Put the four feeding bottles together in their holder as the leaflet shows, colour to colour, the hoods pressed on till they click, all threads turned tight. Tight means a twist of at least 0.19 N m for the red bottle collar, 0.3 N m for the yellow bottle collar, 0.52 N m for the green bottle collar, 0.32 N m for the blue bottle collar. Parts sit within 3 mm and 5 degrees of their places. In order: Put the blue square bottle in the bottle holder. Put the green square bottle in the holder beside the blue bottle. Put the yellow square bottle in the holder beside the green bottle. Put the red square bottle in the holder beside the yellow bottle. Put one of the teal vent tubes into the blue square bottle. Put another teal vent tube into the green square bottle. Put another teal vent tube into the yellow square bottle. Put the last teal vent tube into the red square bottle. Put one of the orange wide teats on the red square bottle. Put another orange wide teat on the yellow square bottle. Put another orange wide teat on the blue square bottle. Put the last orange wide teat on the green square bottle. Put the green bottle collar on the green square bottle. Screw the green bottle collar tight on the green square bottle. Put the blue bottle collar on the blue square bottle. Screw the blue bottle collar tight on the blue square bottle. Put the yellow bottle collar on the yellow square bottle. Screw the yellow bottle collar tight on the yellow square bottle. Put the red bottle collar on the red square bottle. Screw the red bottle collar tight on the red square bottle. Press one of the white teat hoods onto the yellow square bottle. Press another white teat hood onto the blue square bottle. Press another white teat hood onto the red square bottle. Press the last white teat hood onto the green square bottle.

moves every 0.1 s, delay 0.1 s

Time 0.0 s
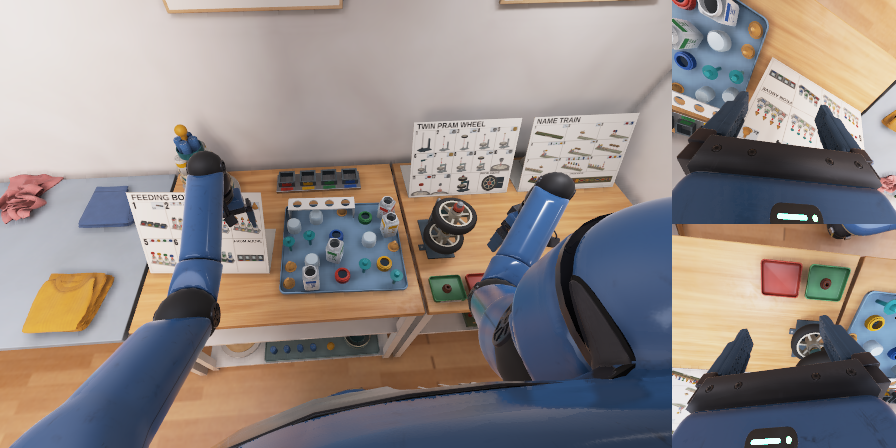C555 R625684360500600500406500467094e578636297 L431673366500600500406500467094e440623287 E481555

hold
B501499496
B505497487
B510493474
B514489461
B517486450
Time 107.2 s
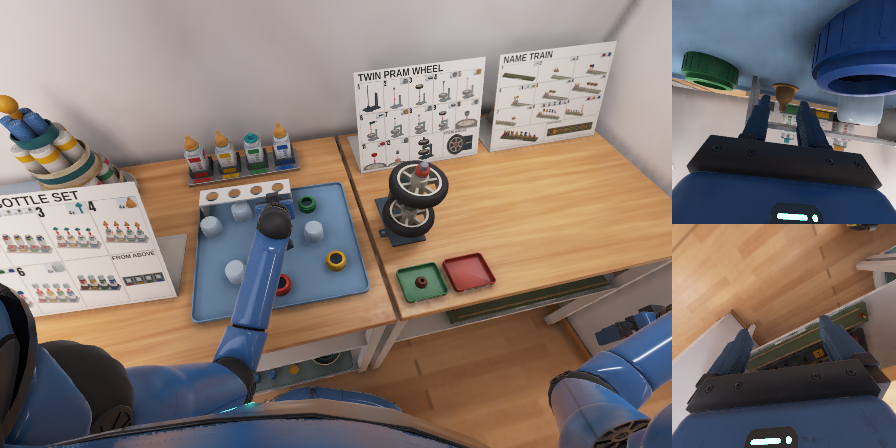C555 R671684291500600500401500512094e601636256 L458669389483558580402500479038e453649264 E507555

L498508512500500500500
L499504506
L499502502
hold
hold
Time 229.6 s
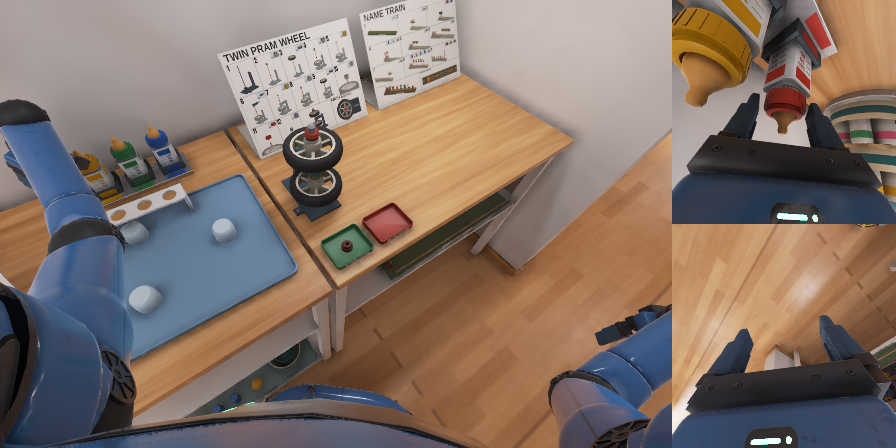C555 R671684291500600500401500512094e601636255 L319635381444581517472501404066e400602310 E507555

L500499499499488494500
hold
hold
L500500500
hold
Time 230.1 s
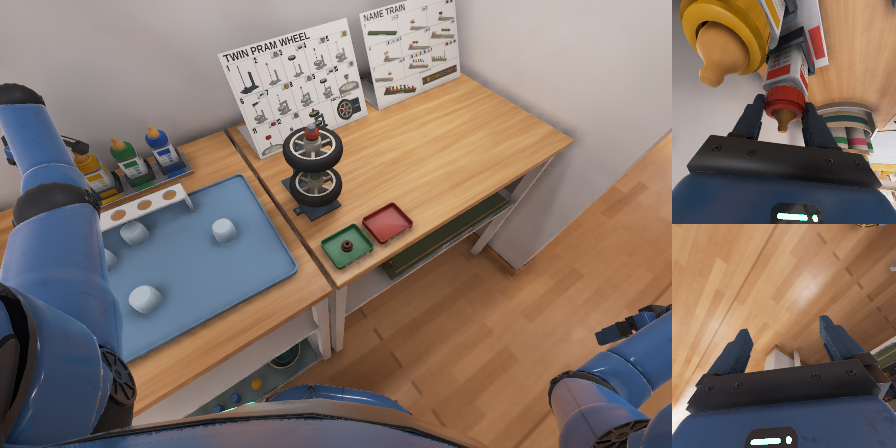C555 R671684291500600500401500512094e601636255 L319634380450587503495501400053e397589315 E507555

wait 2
L500500500500511500500
L500500501500525500500
L501500502500537500500
L501500502500545500500
L501501502500548500500
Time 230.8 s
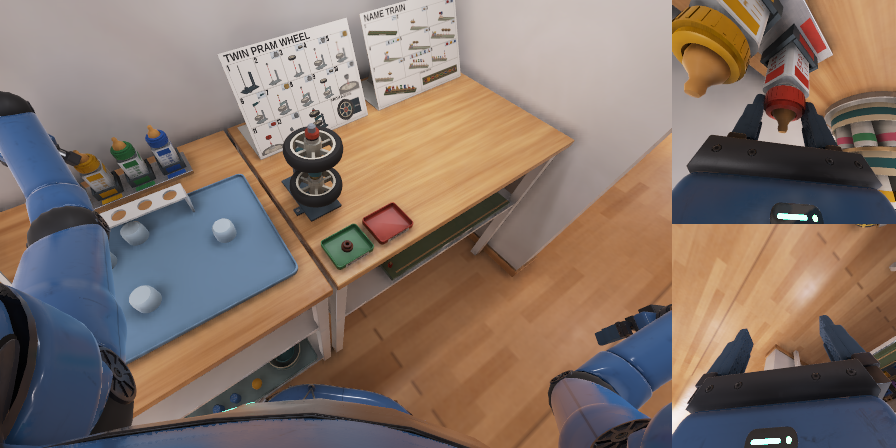C555 R671684291500600500401500512094e601636255 L319634381454587519462500408053e397599310 E507555

L502501502500549500500
L502501502500550500500
L503501502500548500511
L502500501500535500500
L502500501500521500500
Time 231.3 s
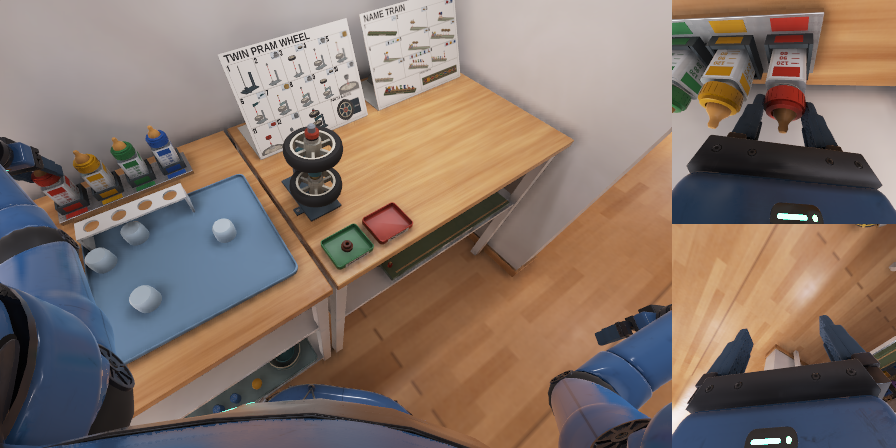C555 R671684291500600500401500512094e601636256 L320635382488587548403500475053e387597302 E507555

L501500500500510500500
hold
L500499500
hold
hold
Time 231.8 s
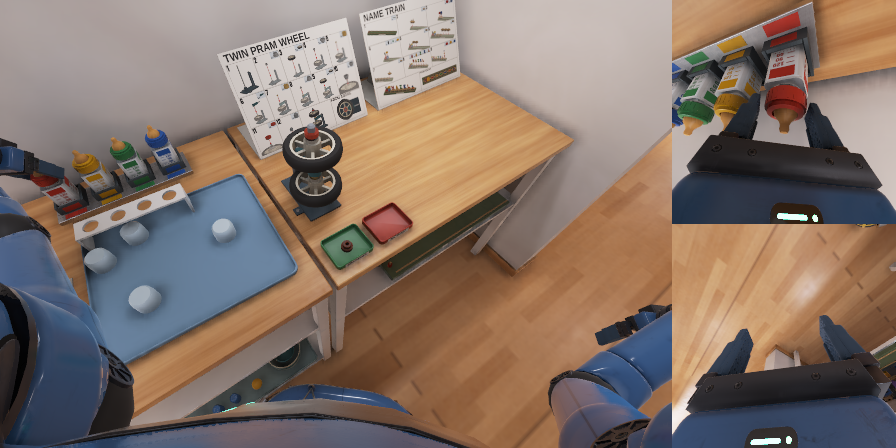C555 R671684291500600500401500512094e601636255 L320635382498587550400500495064e383590302 E507555

hold
hold
L499500500500489500500
L498500499500476500500
L498500499500464500500
L498499499500455500500
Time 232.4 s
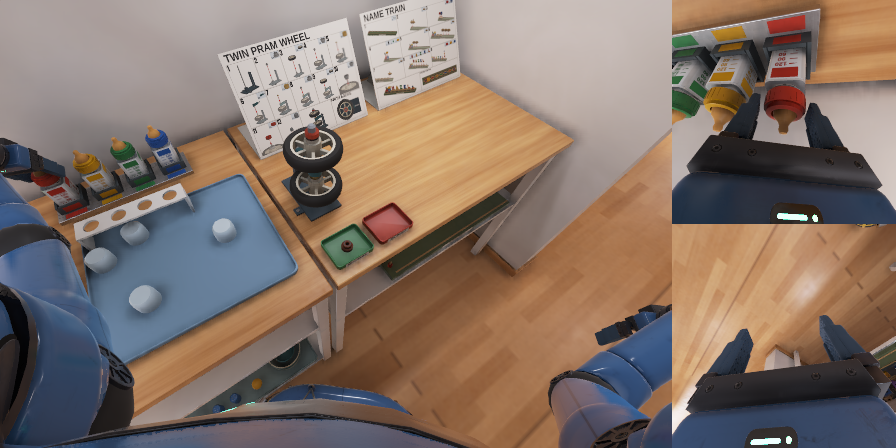C555 R671684291500600500401500512094e601636256 L320635382489587549403500477064e387596302 E507555

L499500499500451500500
L498500499500450500500
L498500498499450501500
L499499498499453501483
L500499498500465501500
